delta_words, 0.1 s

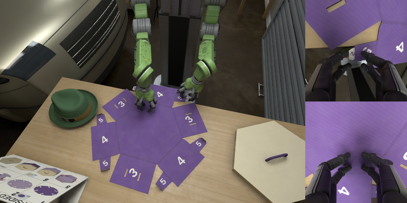R -86 848 525, -3 99 -10, -96 0 29, 24, tips 18 -20 147, 18 20 147, -18 20 146, -18 -20 146. L 139 857 600, -26 96 8, -92 -27 27, 25, tips 18 19 146, 18 -23 147, -18 -20 147, -18 20 147. Base. Camera 868, -5 83 55, 100 6 0

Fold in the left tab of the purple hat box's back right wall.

R left 1 down 6 away 1 tipaway 0 close 1t500499500i500501500m500500500r500500501 L left 1 away 1 tipnear 2 tipright 6 close 1t500503501i500502499m500500500r500500500 B500500500
